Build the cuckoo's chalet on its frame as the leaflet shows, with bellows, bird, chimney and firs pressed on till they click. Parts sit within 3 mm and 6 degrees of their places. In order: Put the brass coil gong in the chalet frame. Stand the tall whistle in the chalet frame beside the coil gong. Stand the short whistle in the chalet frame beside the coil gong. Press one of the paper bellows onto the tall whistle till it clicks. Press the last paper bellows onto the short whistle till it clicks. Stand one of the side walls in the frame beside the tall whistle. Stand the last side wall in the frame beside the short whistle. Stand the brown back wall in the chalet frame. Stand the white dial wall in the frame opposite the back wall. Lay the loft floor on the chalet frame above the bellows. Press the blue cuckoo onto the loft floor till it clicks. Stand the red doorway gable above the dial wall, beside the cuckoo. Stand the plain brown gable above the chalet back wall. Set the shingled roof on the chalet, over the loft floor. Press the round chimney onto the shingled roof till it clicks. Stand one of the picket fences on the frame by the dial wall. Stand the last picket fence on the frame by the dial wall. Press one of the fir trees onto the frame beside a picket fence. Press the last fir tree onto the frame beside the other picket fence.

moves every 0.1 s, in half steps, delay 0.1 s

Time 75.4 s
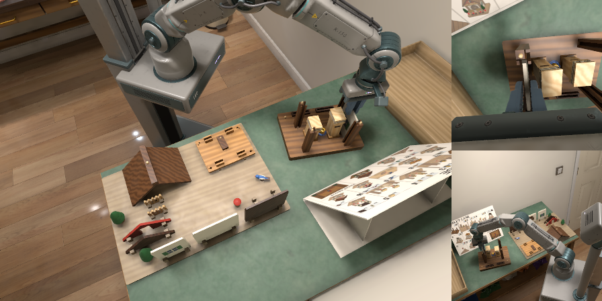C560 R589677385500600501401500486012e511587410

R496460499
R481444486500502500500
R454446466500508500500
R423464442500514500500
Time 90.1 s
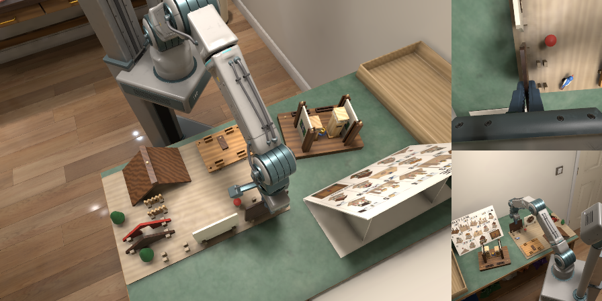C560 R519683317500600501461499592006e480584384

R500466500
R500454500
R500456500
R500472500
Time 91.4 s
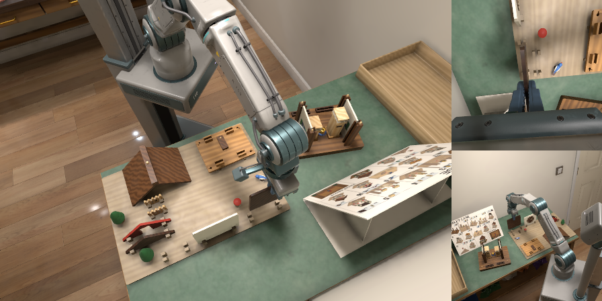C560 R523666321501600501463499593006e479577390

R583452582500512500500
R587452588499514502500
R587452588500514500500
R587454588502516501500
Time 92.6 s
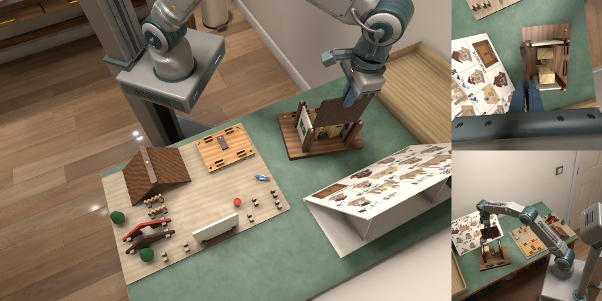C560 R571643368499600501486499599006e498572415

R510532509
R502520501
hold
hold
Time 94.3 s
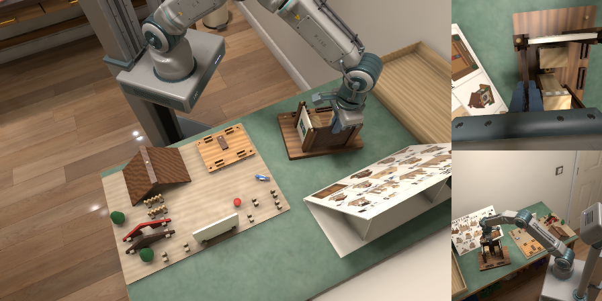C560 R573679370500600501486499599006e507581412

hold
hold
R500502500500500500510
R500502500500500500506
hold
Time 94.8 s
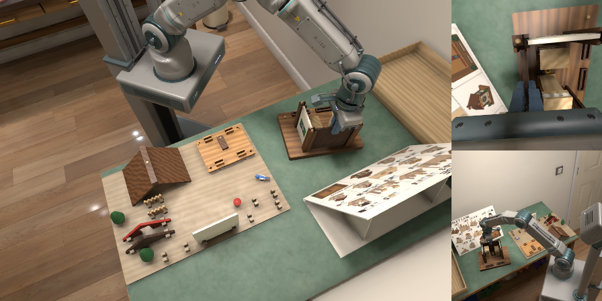C560 R573680370500600501486499599008e507581412

hold
R498484499
R495458496
R476440483
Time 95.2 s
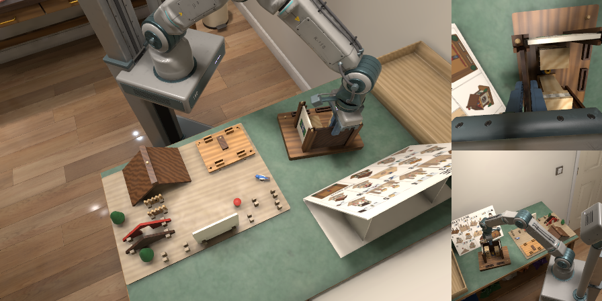C560 R573679370500600501486499599012e507581412

R447444460500498500500
R416462436500496500500
R398480421500494500500
R389490416499492502500
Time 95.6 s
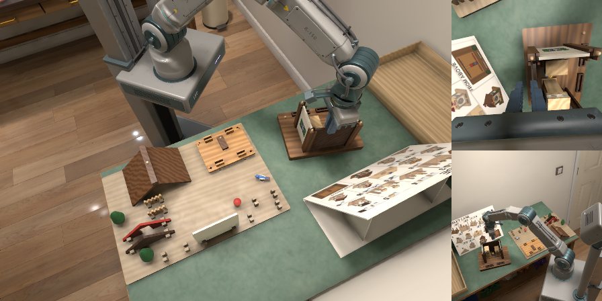C560 R564669363500600500485500599012e499575411

R385494415499490502500
R385494415500490500511
R385496415500490500500
R386494413500488500500
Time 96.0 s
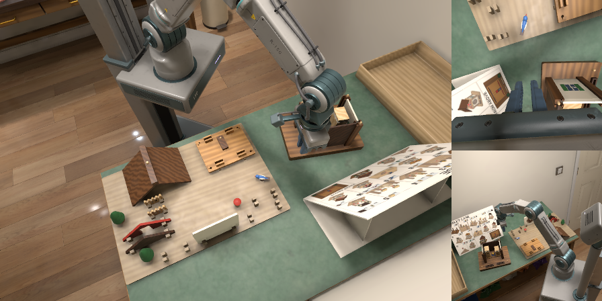C560 R542668347500600500479500598023e487571405

R388496414499488502500
R386494413499488502500
R385496415500490500500
R385496415500490500500
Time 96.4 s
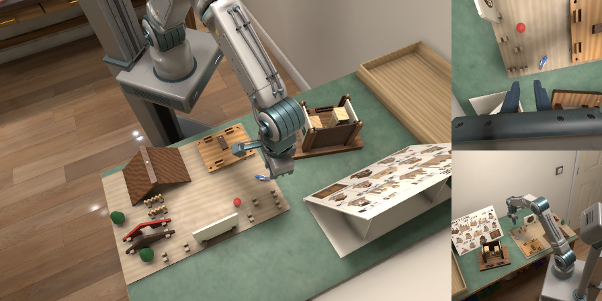C560 R519666330500600500471500596023e477570397

R387496415500490500500
R389496416499490502500
R389496416499492502500
R397504423500494500500
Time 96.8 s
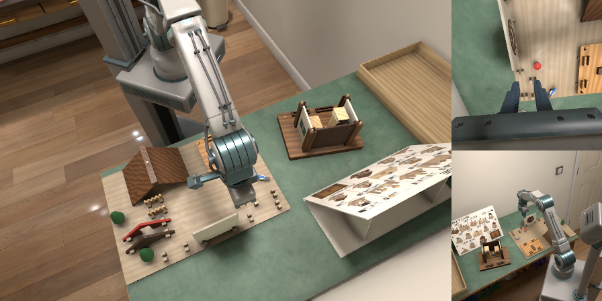C560 R496666313500600501464499593023e468574389

R411516433500494500500
R437530453
R464540473
R484536489
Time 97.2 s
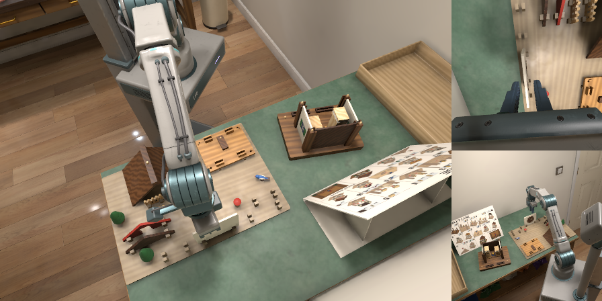C560 R478668299500600501461499592023e460580380

hold
hold
hold
hold
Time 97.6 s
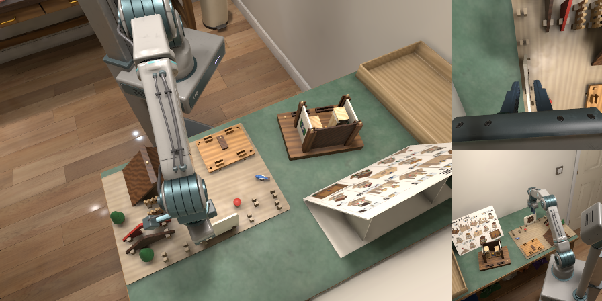C560 R476673298500600501461499592023e459582378

R502512501
R502524501e509508496
R502536501
R502538499
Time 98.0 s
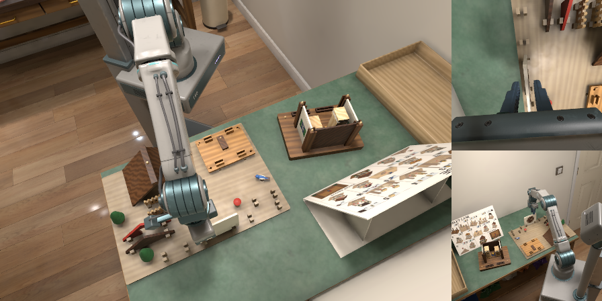C560 R476675298500600501461499592023e460583377

R500532500
R500522500
R500510500
hold
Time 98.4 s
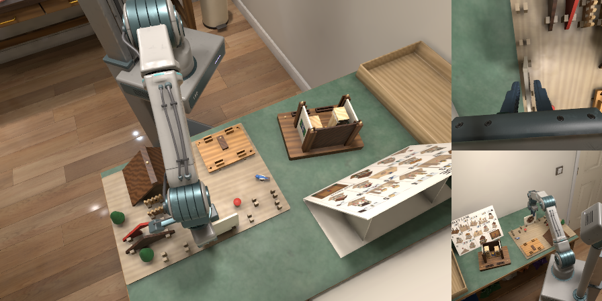C560 R476681298500600501461499592023e461585376

R500500500
R500500500501500498477
hold
hold
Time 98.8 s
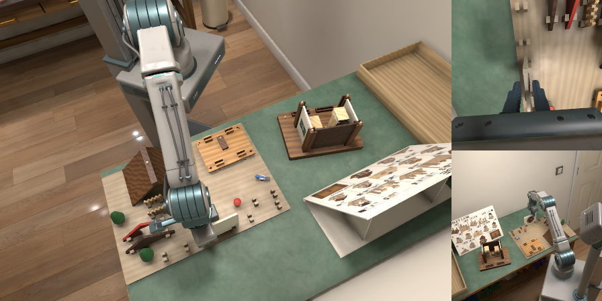C560 R477682298500600501461499592006e461586375

hold
R499492502
R499476502
R500460500
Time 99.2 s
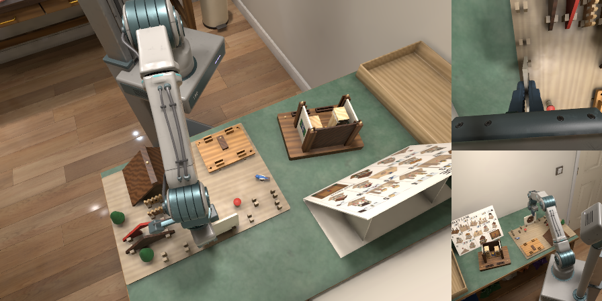C560 R476681298501600501461499592006e461586376

R500454500
R500462500
hold
hold
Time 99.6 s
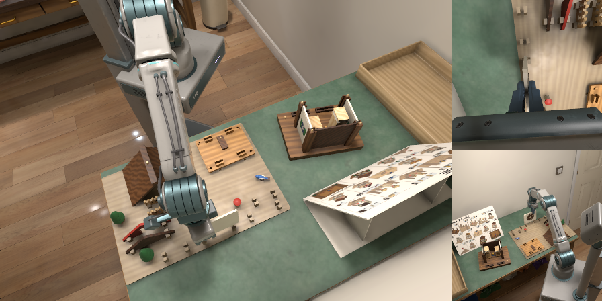C560 R476673298501600501461500592006e460583378

R500500500
hold
R501494502
R508474509
R519452522
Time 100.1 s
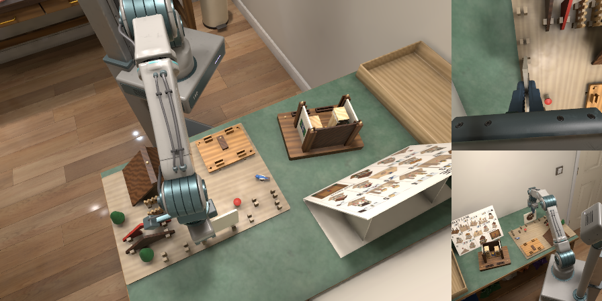C560 R476673298501600501461499592006e460582378

R541442545498502499500
R561446570500504500500
R580452590500506500500
R588456598500508500500
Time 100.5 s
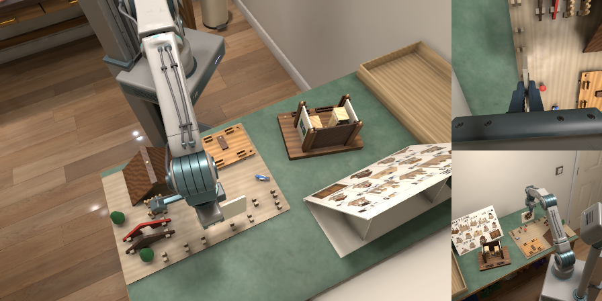C560 R484663306501600500462500592006e462574386

R591460603500508500500
R590460605502508501500
R592460606502510501500
R593460604502510501500
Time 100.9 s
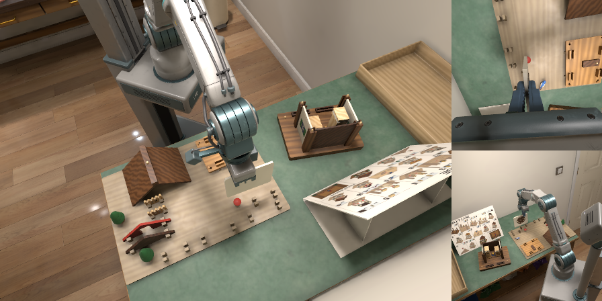C560 R502655326500600500467500594006e467564401

R593460604500510500500
R593460604500510500500
R592460606501512498500
R593460604502512499500
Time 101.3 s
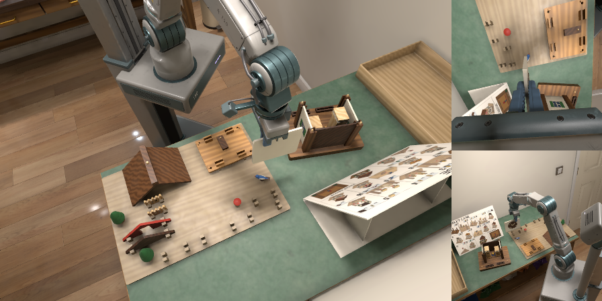C560 R520647347500600500474500597006e471559414

R591462603502510501500
R591462603502508501500
R592464606500508500500
R592468606501508498500
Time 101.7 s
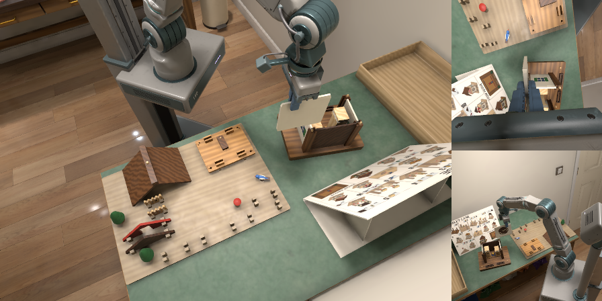C560 R538640367500600500481500598006e475557422

R592484601501508498500
R585504595
R564530573500504500500
R542550548
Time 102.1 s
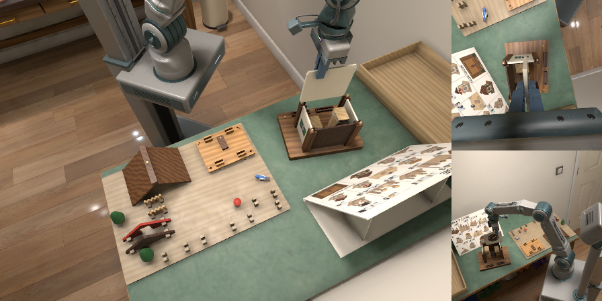C560 R556636387500600500486500599006e481557427

R519552522
R506544508
R500522500
hold
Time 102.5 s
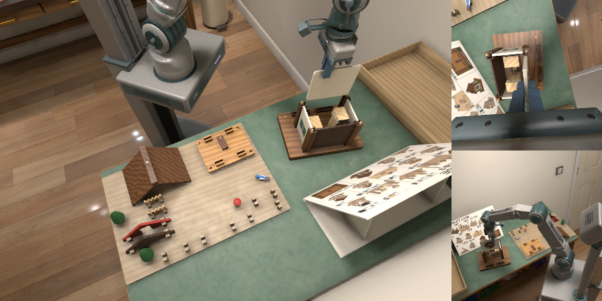C560 R562645394500600500487500599006e486560428

hold
R500500500
hold
R500510500
R498526499
R498550499
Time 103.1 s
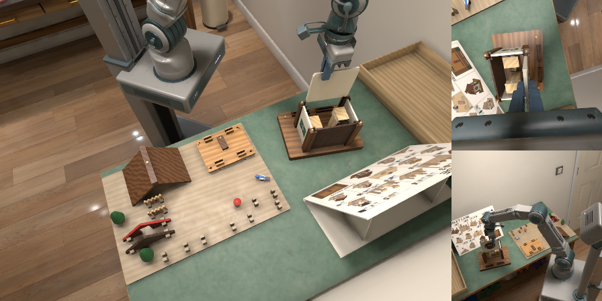C560 R562647394500600500487500599006e486560427

R498568499
R500580500
R500584500
R500584500
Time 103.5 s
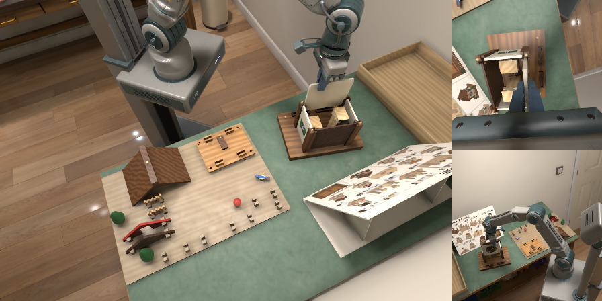C560 R562659394500600500487500599006e490562425

R500580500
R500566500
R500550500
R500528500
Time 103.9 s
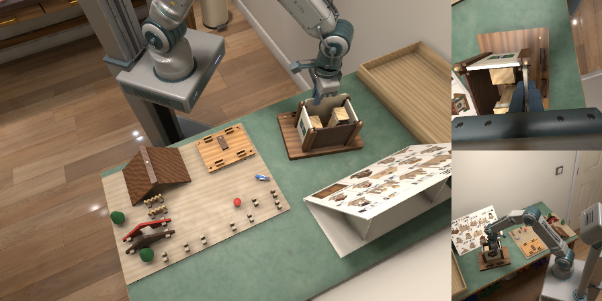C560 R562675394500600500487500599006e495567422

R499512502
hold
hold
R500504500502500501510
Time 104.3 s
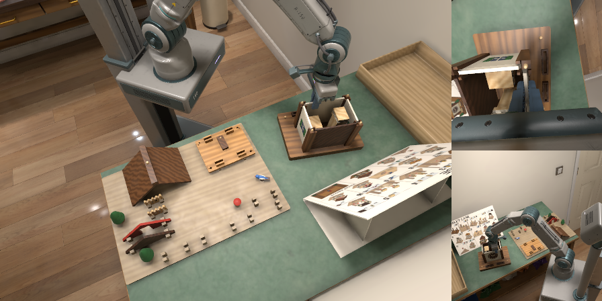C560 R562679394500600500487500599006e497568422

R498500499502500501506
R498480499
R492452500
R468438495501506498500
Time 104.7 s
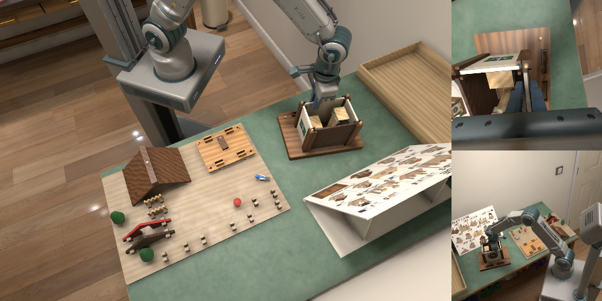C560 R562677394499600500487499599012e496568422

R439446487500516500500
R406472479500532500500
R386498476500546500526
R377520473500560500500
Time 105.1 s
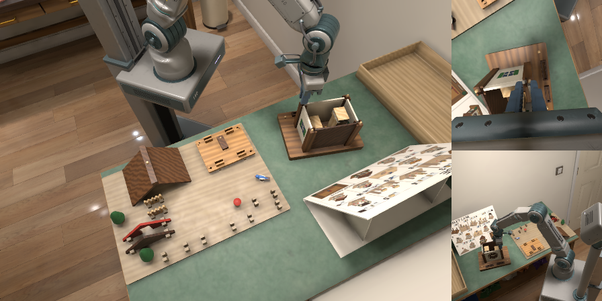C560 R548668391500600500502500600012e486561425

R377530473502568501500
R377536473502574501500
R376536475502576501500
R376536475499574502500
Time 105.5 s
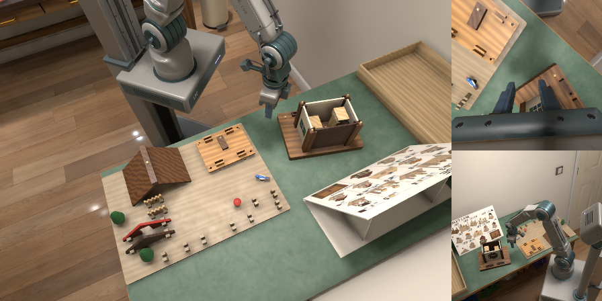C560 R524674386501600501548499588038e476556427

R378536475499572502500
R382540475500564500500
R390540477502556501500
R408546480502542501500
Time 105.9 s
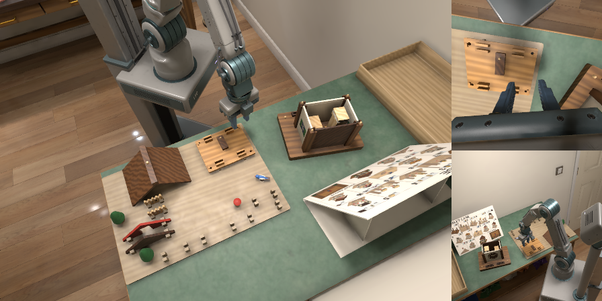C560 R500682381501600501583499556038e470554426

R432550484499530502500
R457550490499516502500
R478542496
R494526500
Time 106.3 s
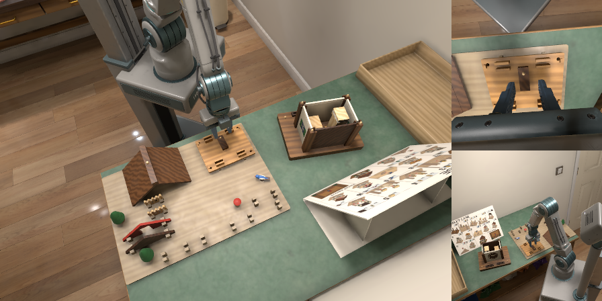C560 R487691379500600501592499540038e470556420

R500510500
hold
R500500500
hold
R498506499
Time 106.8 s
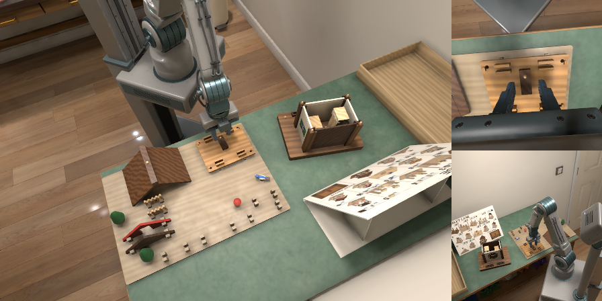C560 R487694379500600501592499540038e471557417

R497516497498502499500
R497528497
R498536499
R500534500
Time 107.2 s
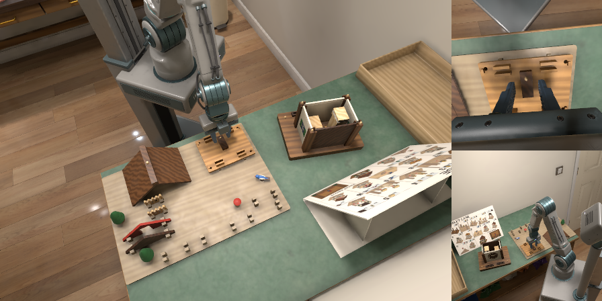C560 R486698378500600500592499539038e472559414

R500526500
R500516500
hold
hold
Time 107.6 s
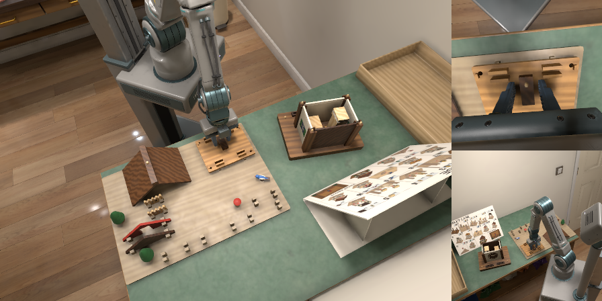C560 R486702378500600500592500539038e475562409

hold
R500500500500500500462
hold
hold
hold
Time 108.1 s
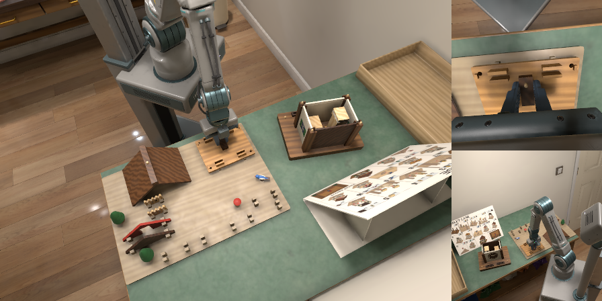C560 R486702378500600500592500539021e475562409

R500494500
R500486500
R500480500
R500478500
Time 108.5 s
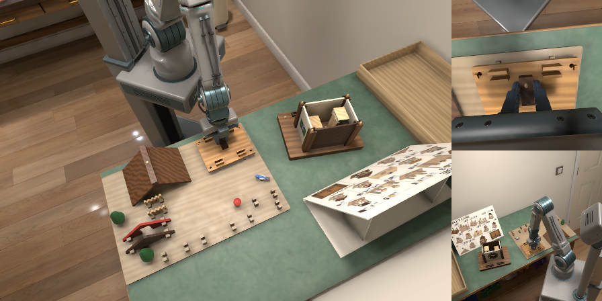C560 R486701378500600500592500539021e474561410

R500480500
hold
hold
hold
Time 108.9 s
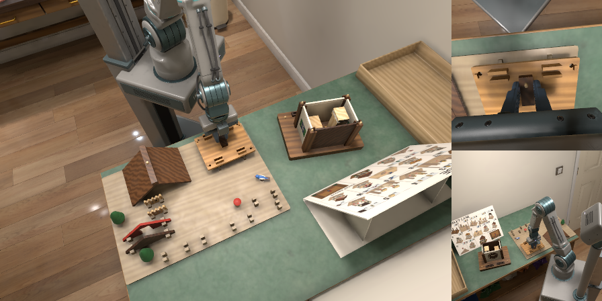C560 R486698379500600500592499539021e473559413

R506474500
R515446500
R534422504498502499500
R554418507500504500500
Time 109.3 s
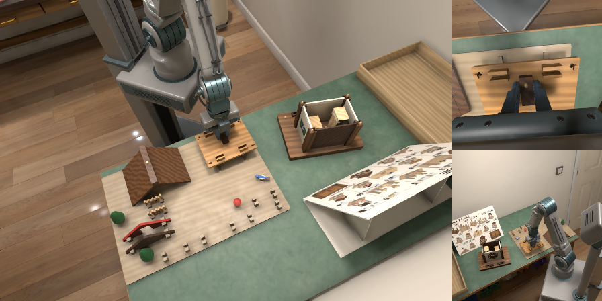C560 R488691378501600500592499539021e471557417

R582420511500508500500
R601424512500510500500
R616432517500512500500
R622440516500512500500
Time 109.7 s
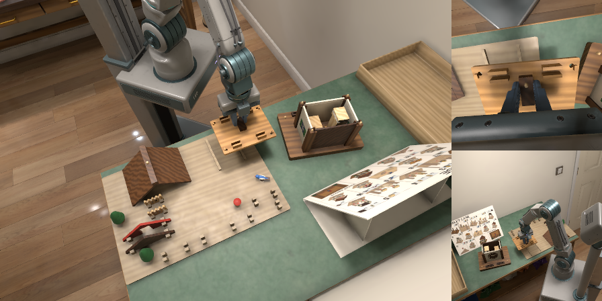C560 R505675380500600500594500534021e469553429

R625446515500514500500
R627450516501514498500
R627452516501514498500
R626454518501514498500
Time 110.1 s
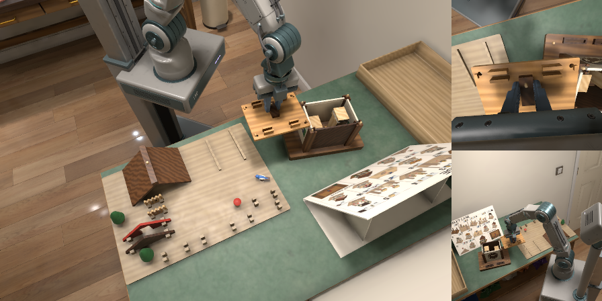C560 R530665384500600500597500524021e476554432

R629458516501512498500
R629466516501512498500
R625486515498510499500
R612506516498508499500
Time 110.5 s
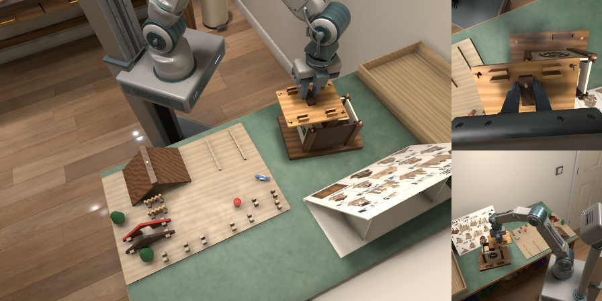C560 R555657386500600500599500516021e488560432

R582532511
R550548506
R523550500501500498500
R508540500
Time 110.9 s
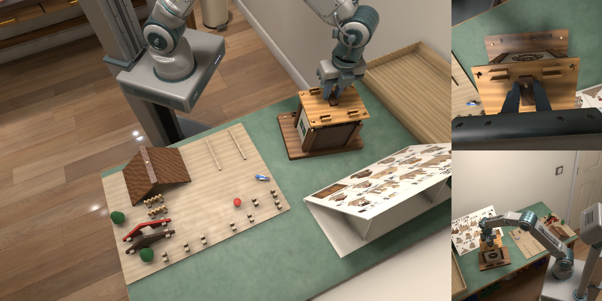C560 R570664388500600500599500513021e501568430

R500522500
hold
hold
R498508499
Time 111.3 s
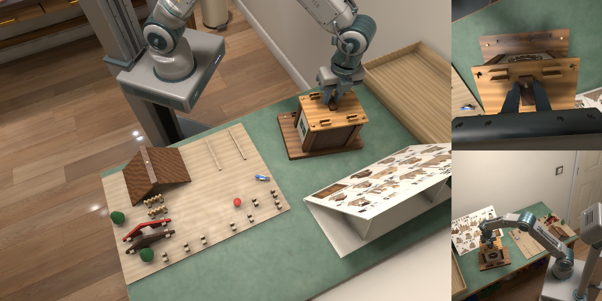C560 R571668388501600500599500513021e503570430

R499516498
R499520498
R498516499
R498510499
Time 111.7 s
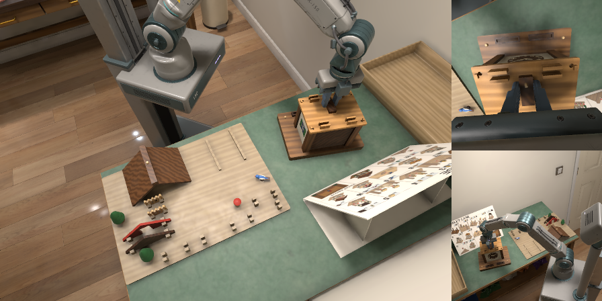C560 R571671388500600500599500513021e504571429

hold
hold
R500502500500500500510
R500502500500500500506
